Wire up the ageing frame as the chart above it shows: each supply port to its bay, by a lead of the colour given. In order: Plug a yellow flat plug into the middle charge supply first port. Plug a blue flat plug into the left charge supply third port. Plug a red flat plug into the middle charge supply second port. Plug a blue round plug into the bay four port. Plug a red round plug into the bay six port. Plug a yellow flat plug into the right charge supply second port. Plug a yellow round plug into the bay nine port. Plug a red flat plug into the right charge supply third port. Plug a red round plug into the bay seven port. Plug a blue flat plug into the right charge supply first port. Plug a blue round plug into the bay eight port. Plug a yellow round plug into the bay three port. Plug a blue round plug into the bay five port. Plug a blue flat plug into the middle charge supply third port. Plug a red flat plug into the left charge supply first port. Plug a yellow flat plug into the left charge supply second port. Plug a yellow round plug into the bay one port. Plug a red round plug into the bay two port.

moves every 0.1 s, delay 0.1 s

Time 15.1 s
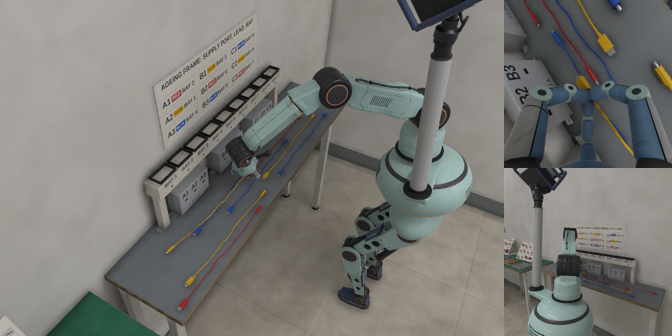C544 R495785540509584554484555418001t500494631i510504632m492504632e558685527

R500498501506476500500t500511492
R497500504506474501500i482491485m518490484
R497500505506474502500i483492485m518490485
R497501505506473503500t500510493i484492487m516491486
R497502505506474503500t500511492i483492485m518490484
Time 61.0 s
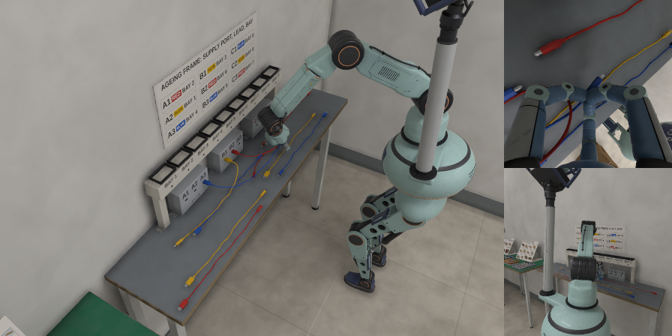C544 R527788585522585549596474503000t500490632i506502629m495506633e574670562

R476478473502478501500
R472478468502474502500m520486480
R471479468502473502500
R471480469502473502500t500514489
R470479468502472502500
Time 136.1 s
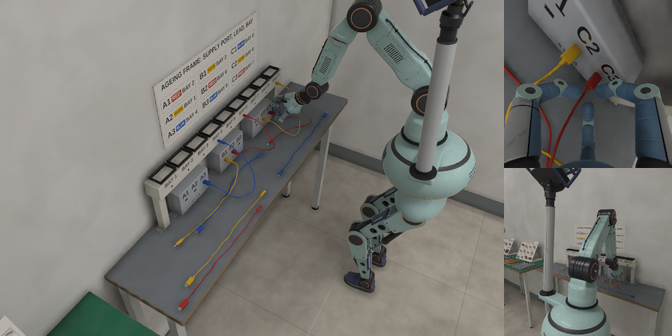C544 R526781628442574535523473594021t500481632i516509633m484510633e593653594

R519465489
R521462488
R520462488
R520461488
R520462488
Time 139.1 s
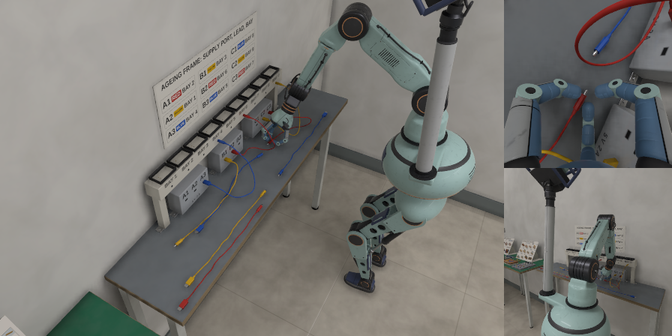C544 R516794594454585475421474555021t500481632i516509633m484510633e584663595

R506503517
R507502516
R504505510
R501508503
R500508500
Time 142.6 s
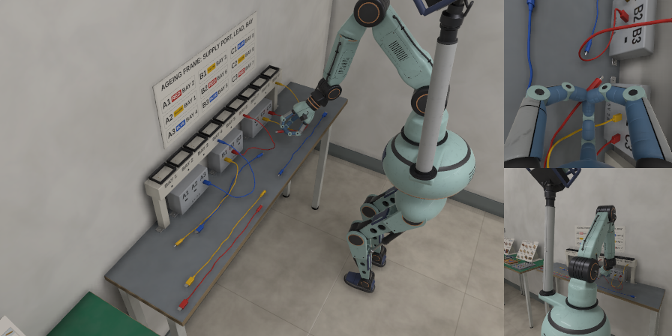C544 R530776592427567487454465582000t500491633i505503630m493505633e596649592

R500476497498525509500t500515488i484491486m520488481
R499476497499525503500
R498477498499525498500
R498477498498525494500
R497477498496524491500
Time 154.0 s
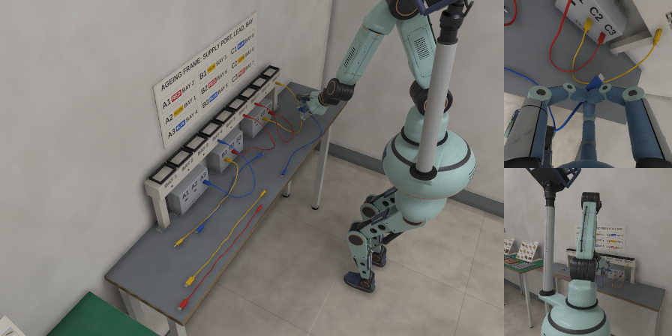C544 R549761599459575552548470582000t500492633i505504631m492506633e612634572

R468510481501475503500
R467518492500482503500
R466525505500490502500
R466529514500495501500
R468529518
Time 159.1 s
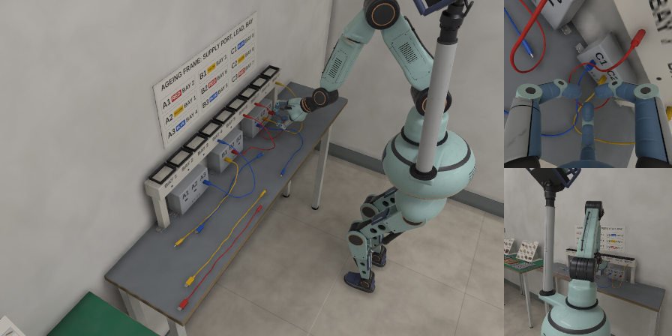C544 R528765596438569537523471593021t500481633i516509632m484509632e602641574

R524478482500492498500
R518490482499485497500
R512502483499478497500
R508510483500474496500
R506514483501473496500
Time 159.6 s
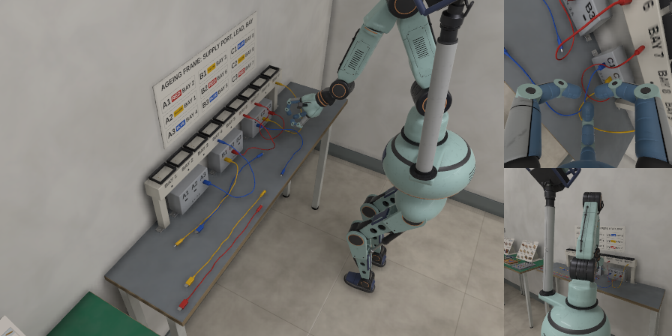C544 R537761585433573516491471595021t500481633i516509632m484509632e613634575

R505514484501473496500
R505514484500472496500
R505514484501473496500
R505514484502473496500
R504514484502472496500
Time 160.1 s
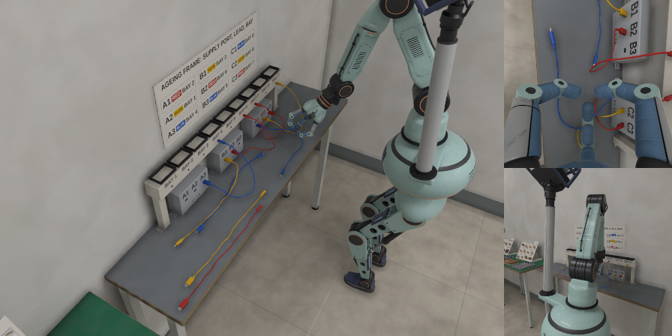C544 R540768575438577485444471578021t500481633i516509632m484509632e608637580

R504514484502472497500
R505514484502473497500
R504514484502473497500
R504514483503473497500
R505514483503473497500
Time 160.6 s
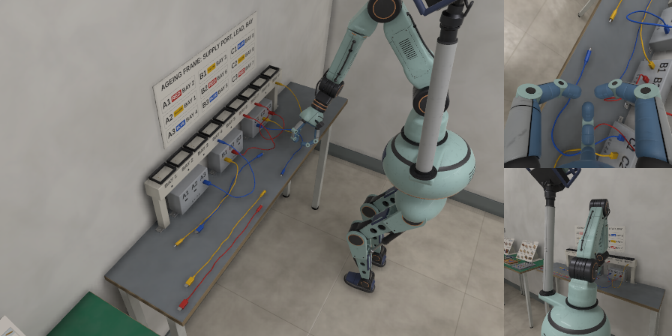C544 R542776565457582461412472538021t500481633i516509632m484509632e601643583

R504514483503472498500
R501514485503474499500
R496515487503477499500
R483517493502483499500
R473518500502490500500
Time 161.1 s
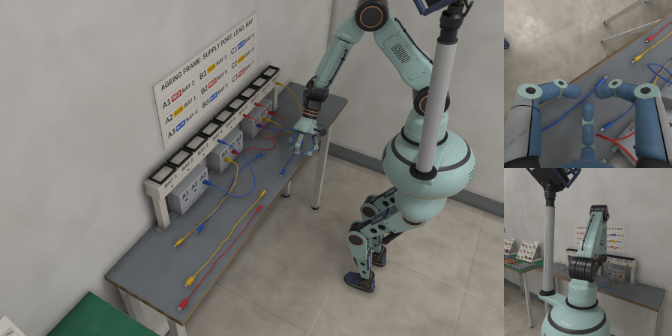C544 R541784558480585451404474495021t500481633i516509632m484509632e591652583

R474515504501496500500
R480510504
R489505503
R497501501
hold
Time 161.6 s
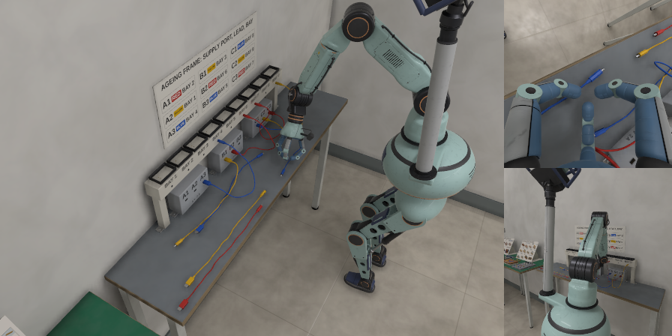C544 R532789559482585451404474491021t500481633i516509632m484509632e585658584

hold
R494508488
R490516478
R492519483
R496517492
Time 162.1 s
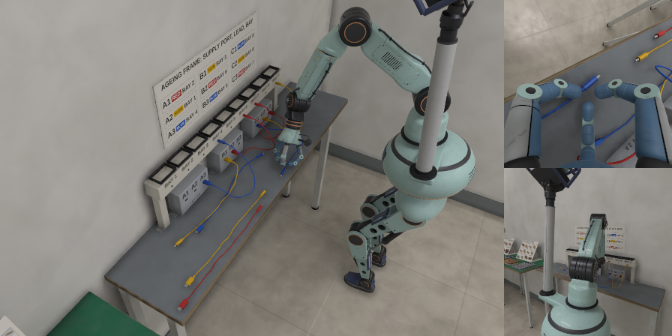C544 R529795553482585451404474491021t500481633i516509632m484509632e580663581

R499512498
R500507500t500505500i496498500m504498500
R500505500
R500504500t500505500i496498500m504498500
R499505500t500504500i496497500m504497500
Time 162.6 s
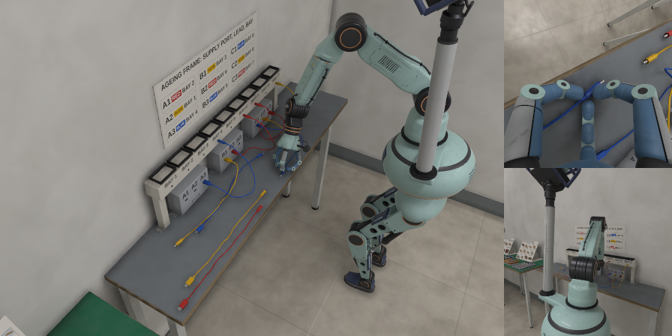C544 R529798553482585451404474491013t500486632i513507633m488507632e578666580

Rt500504500i496497500m504497500
Rt500504500i500499500m504497500
Rt500504500i500501500m499500500
R500501499t500502499i496499498m503498498
R500497499t500502498i494498497m505497497
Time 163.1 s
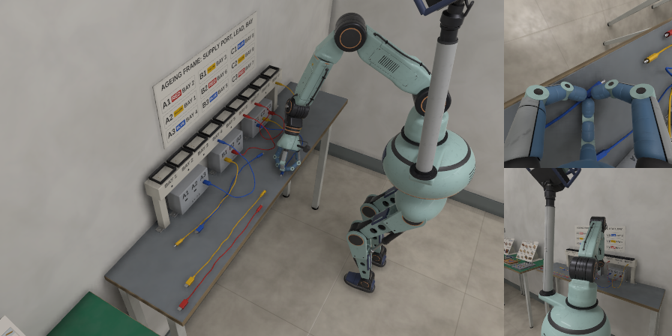C544 R529798553481585451404474491008t500490633i513507632m490506633e578666580

R499493499t500502498i494496497m506496496
R500490500t500503498i495498498
R500488500t500504497m505496496
R500489500i496498498m507496495
R500493500t500505497i496498498
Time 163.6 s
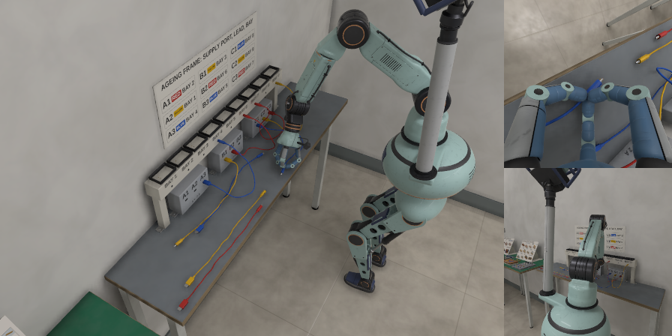C544 R529793553481585451404474491003t500490632i507504630m492505632e581662580

Rt500506496m508495494
Ri496498498m508494494
Rt500507496i495497497m509493493
R501499500
R505493500t500508495i494497496m511493492
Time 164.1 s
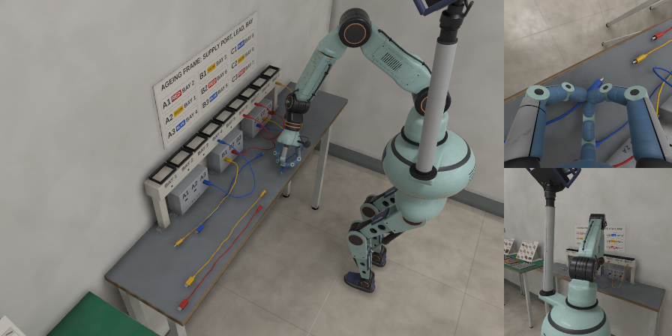C544 R529793553481585451404474491001t500491632i506503629m492506633e581661580

R510484500500501500500t500509494i493496495m512492490
R516473500499502501500
R516463499498503503500t500510494i492495494m513491489
R503455498497507507500t500510493i491495493m514490488
R487452498495513511500t500511492i490494492
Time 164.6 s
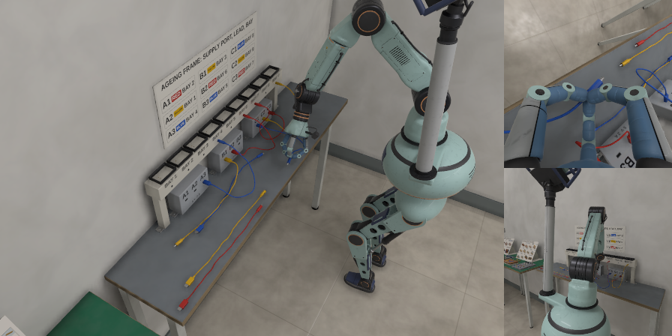C544 R534776552473583450405468498001t500491633i505503630m492506633e594648579

R473449503494519515500m515489487
R466450510495522517500
R465450519496524518500t500512491i488493490m517489485
R468453526496525517500t500513490i487493489m517488484
R473458533497526514500i487492488m518488483
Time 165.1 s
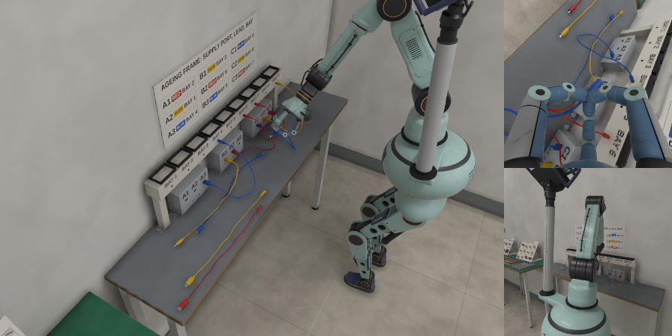C544 R516748560432564465427443538000t500491633i505503630m493506633e609636577

R480464538499526512500t500514489i486492488
R486471543499527509500i486492487m519487482
R491479547498528506500
R498490548498527503500
R504499549498527500500
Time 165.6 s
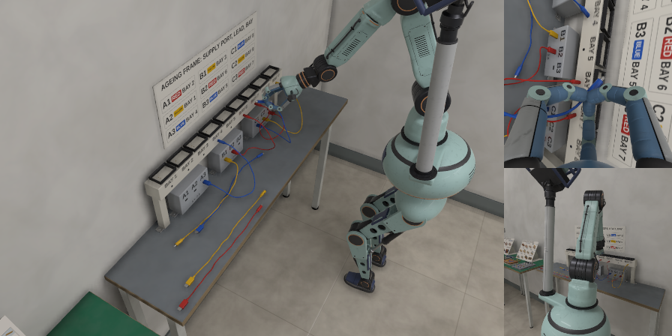C544 R509734582415553499459437566000t500491633i505503630m493506633e616633576

R510509548497528497500
R515517546496528494500
R520525541495527492500
R524530537494526490500
R526533530492524489500t500515489i485491487m519487481
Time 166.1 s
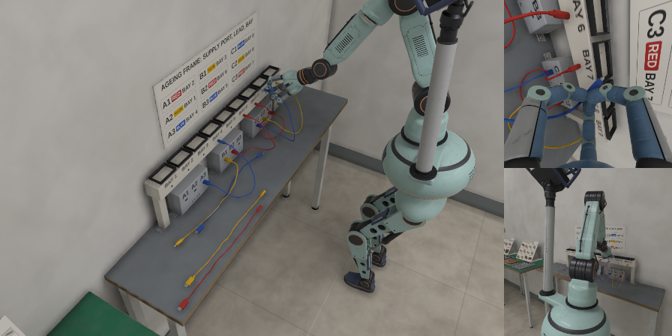C544 R517742607429562534491445583000t500491633i505503630m493506633e615633577

R524534525491522489500
R513526519493516492500
R502518514496510495500t500515488i485491486m520487481
R495509510498505497500t500514489i486492488m518488483
R493502506t500511492i489494492m515489487
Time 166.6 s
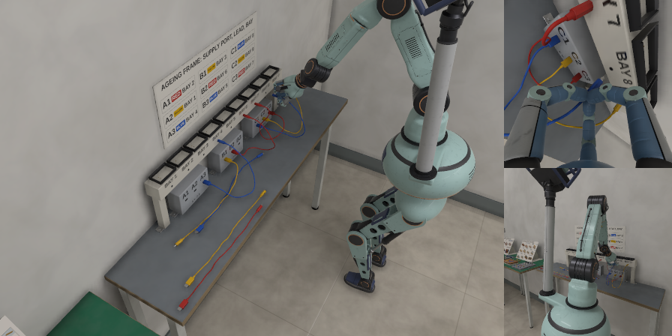C544 R525756619451576544510456589000t500492633i505503630m493506634e607638581

R496500503
hold
Rt500512491i489494491
hold
hold
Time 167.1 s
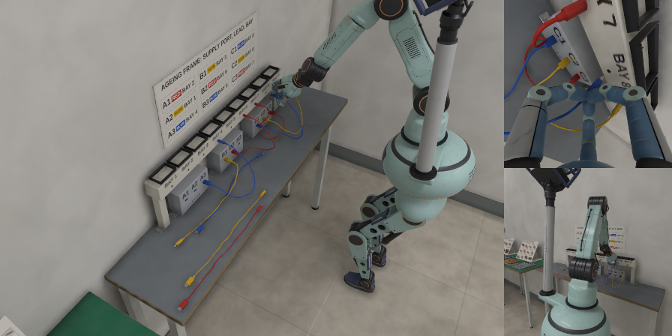C544 R524756620452576544510456589000t500491633i505503631m493506634e606639581

hold
hold
hold
R496500502501502501500
R492500504501503501500
R492501504
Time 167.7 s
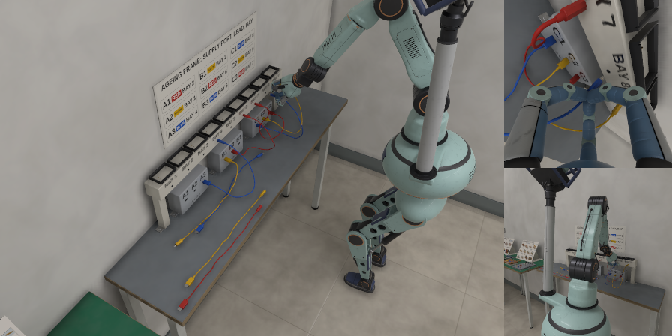C544 R523756620452575545512455589000t500491633i505503631m493506634e606639581

R493500504500501500500
R494500504
R494499504
R492499504i488493490m516489485
R491500505t500514489i487492488m518488483
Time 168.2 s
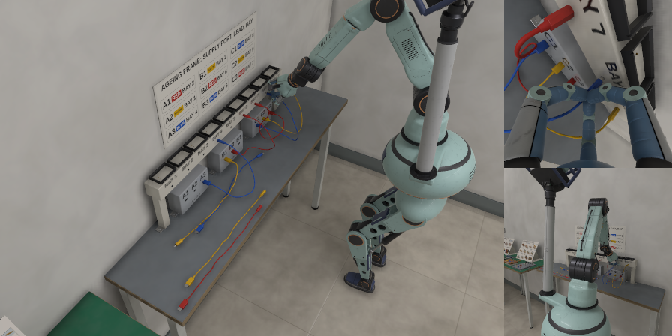C544 R520756622453575546514455588000t500491633i505503631m493506634e603641582

R492500505t500515488i485492487m520487481
R493500505t500516488i485491486m521487480
R498501501
R502500498
R503501498
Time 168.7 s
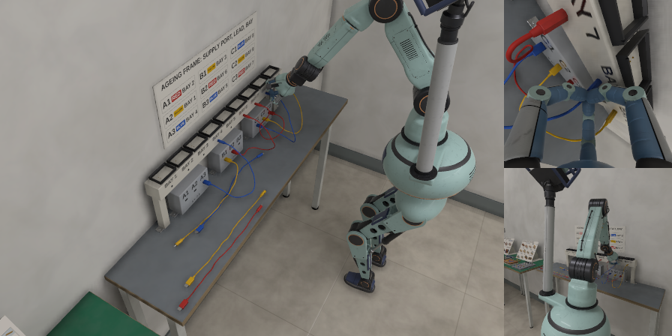C544 R518756623453575546514455588000t500491633i505503631m493505634e603641582

hold
R502500499
Rt500516487i484491485
hold
Rt500510491i490494490m514490485
R501500499t500499496i501501498m502497494
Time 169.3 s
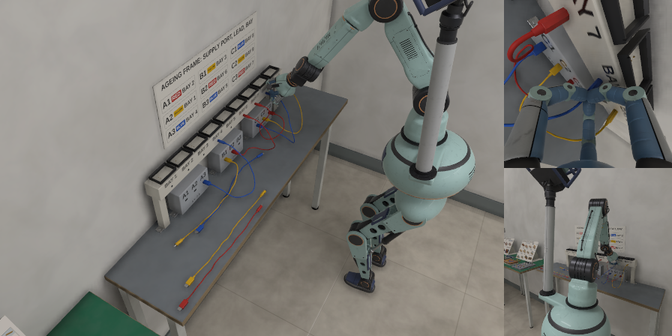C544 R519756623453575546514455588000t500492634i505503631m493506634e603641582

Rt500491499i510505501m492503498
Rt500489500i510506502m490504499
Rt500490501m489504500
Rt500496500m495502500
hold
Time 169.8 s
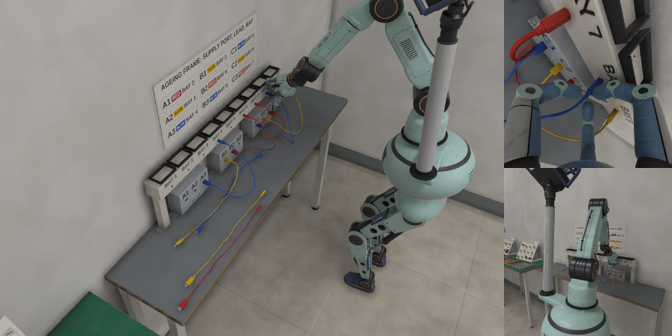C544 R519756623453575546514455588022t500480632i515509632m483509632e603641582

Rt500501500m501500500
hold
Rm501500501
R501498499
R502496498
R504489497
R505481496
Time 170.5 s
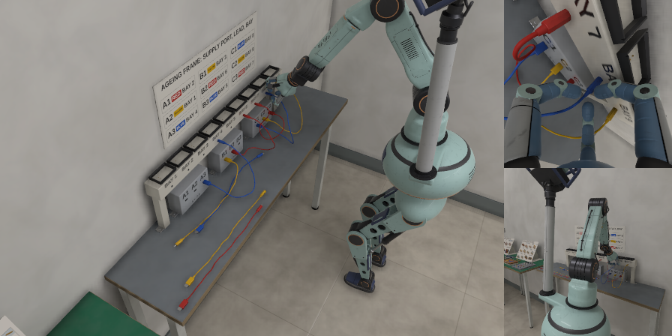C544 R520754622453575546514455588021t500481633i515509633m484509633e605639581

R507471494500501500500
R510465492499503500500
R516470489497510500500
R521481487494517500500
R524494486492522500500
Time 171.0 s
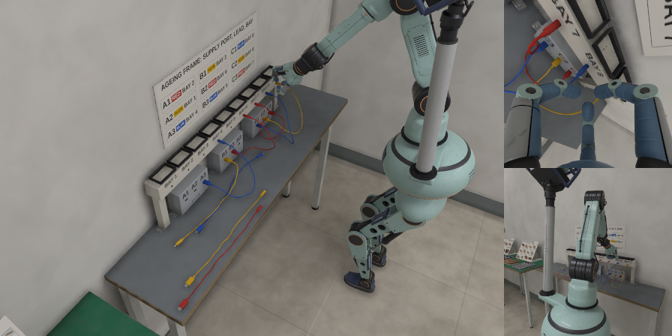C544 R527739617459577548526459587021t500481633i515509633m484509633e618632576

R527502485491526500500
R527506485491527500500
R525507486492526501500
R519505490494520501500
R512503494496513501500
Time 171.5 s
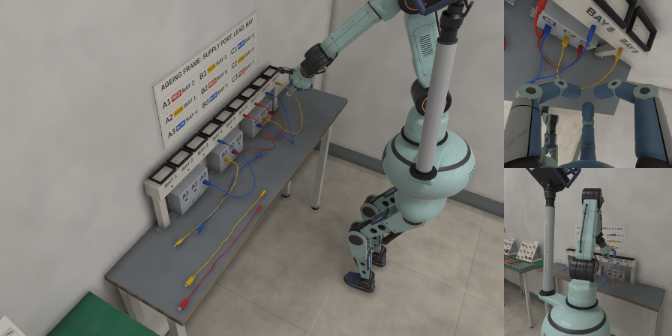C544 R541741609480584551563472572021t500481633i515509633m484509633e620631574

R505502497498506500500
R501501500
hold
hold
hold
B500502500
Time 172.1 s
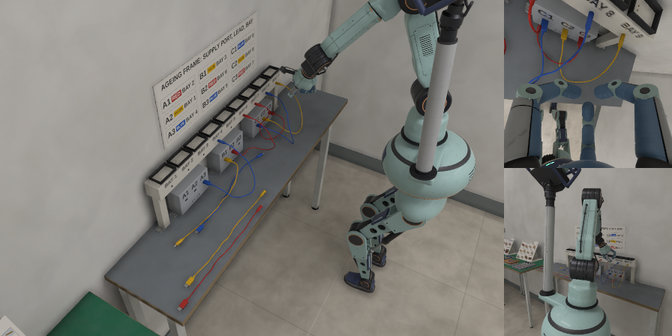C544 R542741609482585550567473569021t500481633i515509633m484509633e620631574

B500504500
R500500499 B500507500
B500509500
B500512500
B500515500
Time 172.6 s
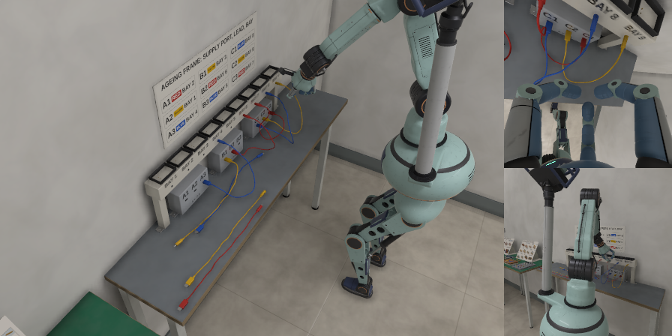C544 R540741605482585550567473569021t500481633i515509633m484509633e618631570

B500518501
B500519501
B499521500
B499524500
B500527501
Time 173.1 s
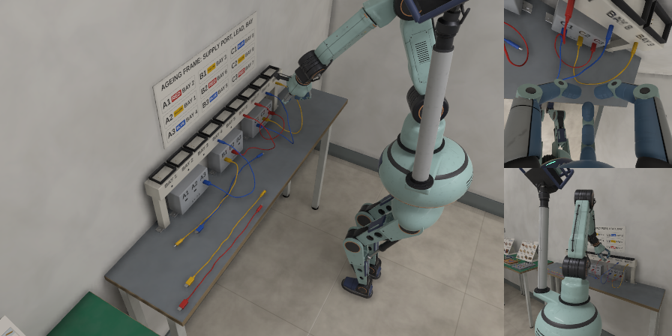C544 R535741595482585550567473569021t500481633i515509633m484509633e613631560

B500528501
B500530500
B500532500
B499534501
B499535501
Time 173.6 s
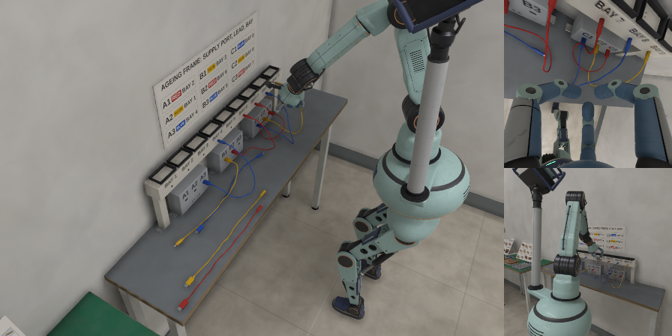C544 R526741580482585550567473569021t500481633i515509633m484509633e604631545

B500536500
B500537500
B500538501
B499539501
B499540501
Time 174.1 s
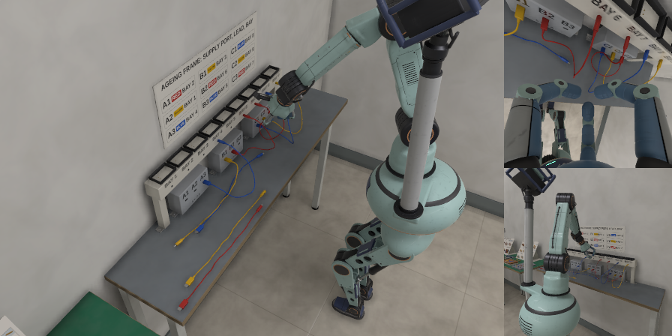C544 R516741562482585550567473569021t500481633i515509633m484509633e594631527

B500539501
B500538501
B500538500
B499539500
B499539501
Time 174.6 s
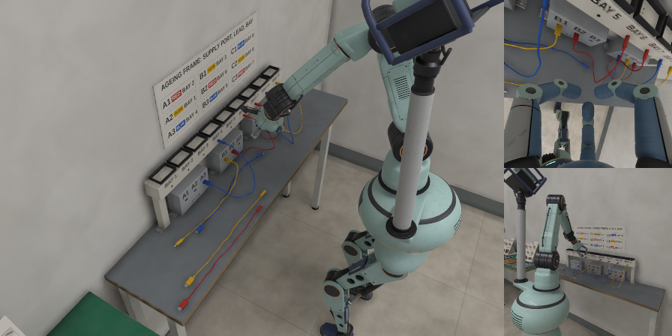C544 R505741543482585550567473570021t500481633i515509633m484509633e583631509

B499538501
B500536501
B500535500
B500534500
B500533501
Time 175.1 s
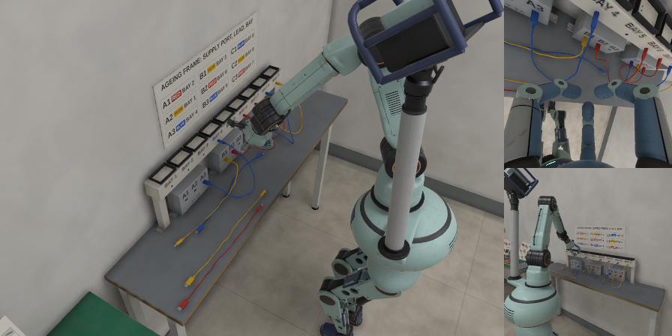C544 R495741525482585550566473570021t500481633i515509633m484509633e573631491

B500532501
B499529500
B499528500
B500525501
B500524501
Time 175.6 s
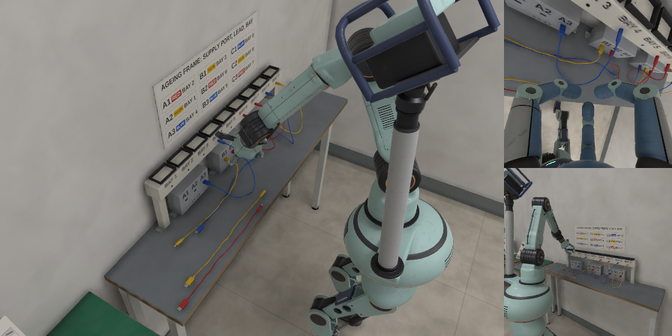C544 R488741512482585550566473570021t500481633i515509633m484509633e567631479

B500522500
B500519500
B500516500
B500514500
B500511500
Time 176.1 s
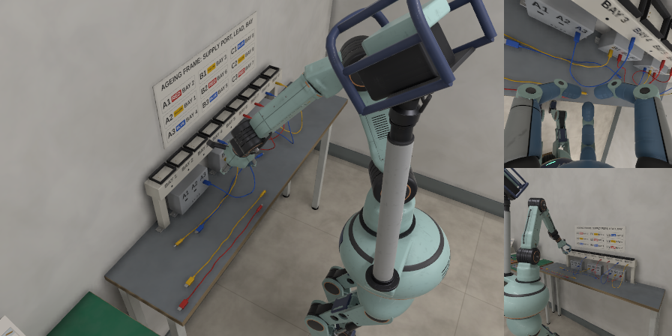C544 R483741502482585550566473570021t500481633i515509633m484509633e561631469

B499508501
B499506501
hold
hold
hold
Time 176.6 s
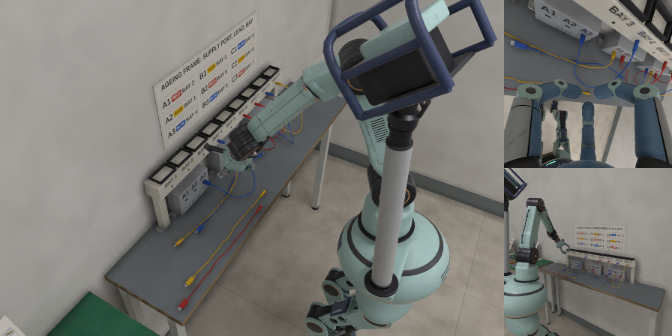C544 R481741499482585550566473570021t500481633i515509633m484509633e560631466

hold
hold
hold
R499501498502496501500
R497502495505491502500
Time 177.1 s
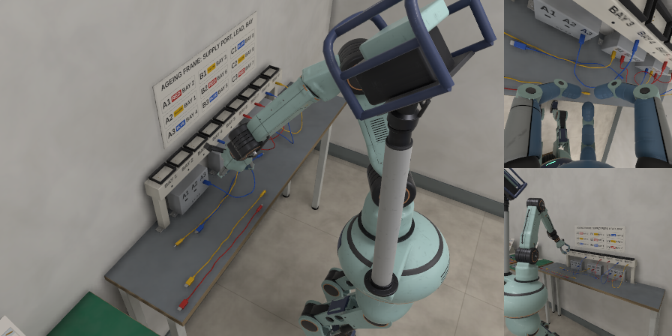C544 R481741499480584551564472571021t500481633i515509633m484509633e560631465

R495504491510485505500
R492506488513479508500
R492508486513475509500
R492509486512474510500
R491511486510472510500
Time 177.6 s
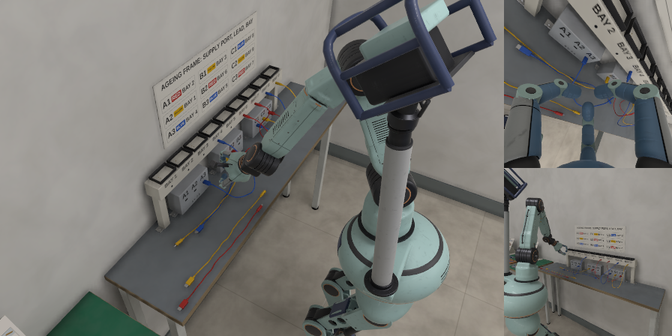C544 R476744493449567553538462584021t500481633i515509633m484509633e559631464

R490512486507472510500
R490513487505473509500
R490514487503473507500
R490515487502472505500
R490517488501472503500
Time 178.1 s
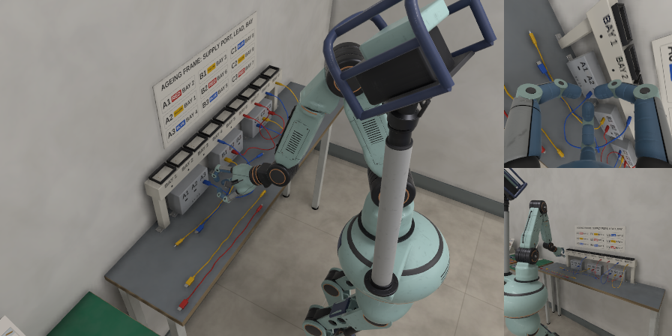C544 R470751485419554524498457590021t500481633i515509633m484509633e551635469

R489518489500473500500
R489520489499473498500
R489522489500473495500
R488523490501473492500
R487523490503473490500
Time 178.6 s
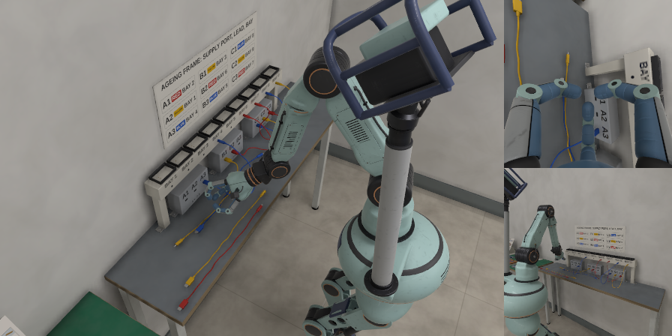C544 R464763476422560481451460577021t500481633i515509633m484509633e542643479

R487525490505473488500
R486527490507473487500
R485527489509473487500
R483527490510475488500
R479528493510478489500
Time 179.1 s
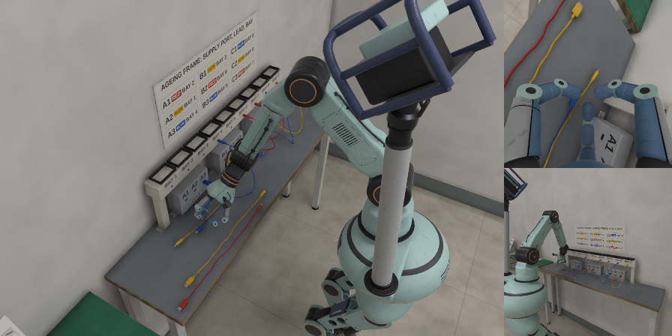C544 R457778470454579459413469538021t500481633i515509633m484509633e530654482

R472525499507485492500
R466522504505492496500
R470516506
R479510505
R490504503
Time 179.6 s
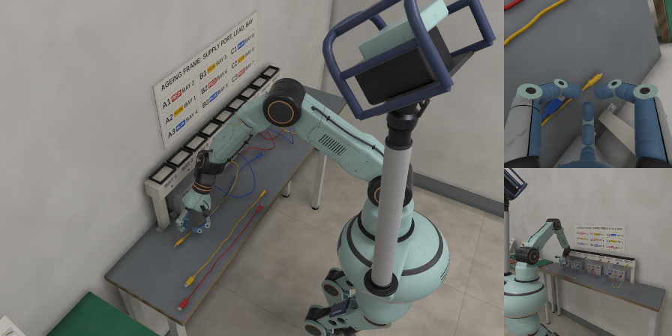C544 R442789471467585459406474522021t500481633i515509633m484509633e518668482

R497501501
R500500500500500500500
hold
hold
R495508494
